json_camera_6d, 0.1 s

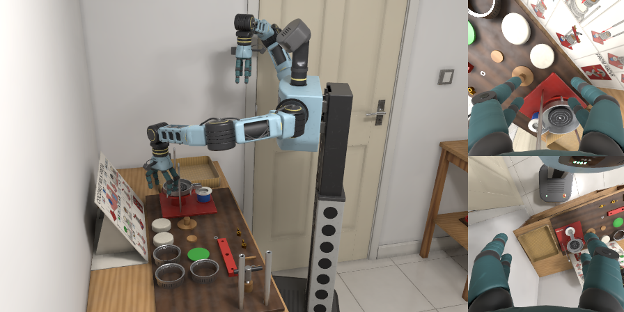R 40 -333 1861, -1 92 40, -13 40 -91, 112, tips 19 -66 131, 19 66 131, -19 66 131, -19 -66 131. L -273 117 1696, 0 92 40, -85 -21 49, 74, tips 19 45 131, 19 -45 132, -19 -45 131, -19 44 131. Base. Camera 967, 1 -92 -40
{"right": {"position": [0.040, -0.333, 1.861], "rotation": [0.992, 0.059, -0.116, -0.130, 0.396, -0.909], "gripper": 0.112, "thumb": [0.019, -0.066, 0.131], "index": [0.019, 0.066, 0.131], "middle": [-0.019, 0.066, 0.131], "ring": [-0.019, -0.066, 0.131]}, "left": {"position": [-0.273, 0.117, 1.696], "rotation": [-0.533, 0.338, -0.776, -0.846, -0.215, 0.488], "gripper": 0.074, "thumb": [0.019, 0.045, 0.131], "index": [0.019, -0.045, 0.132], "middle": [-0.019, -0.045, 0.131], "ring": [-0.019, 0.044, 0.131]}, "base": [0.000, 0.000, 0.000]}

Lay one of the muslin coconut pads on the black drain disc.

{"right": {"position": [0.040, -0.333, 1.861], "rotation": [0.992, 0.058, -0.116, -0.130, 0.397, -0.909], "gripper": 0.112, "thumb": [0.019, -0.066, 0.131], "index": [0.019, 0.066, 0.131], "middle": [-0.019, 0.066, 0.131], "ring": [-0.019, -0.066, 0.131]}, "left": {"position": [-0.279, 0.189, 1.702], "rotation": [-0.533, 0.334, -0.778, -0.846, -0.220, 0.485], "gripper": 0.073, "thumb": [0.019, 0.045, 0.131], "index": [0.019, -0.045, 0.132], "middle": [-0.019, -0.044, 0.132], "ring": [-0.019, 0.044, 0.131]}, "base": [0.000, 0.000, 0.000]}
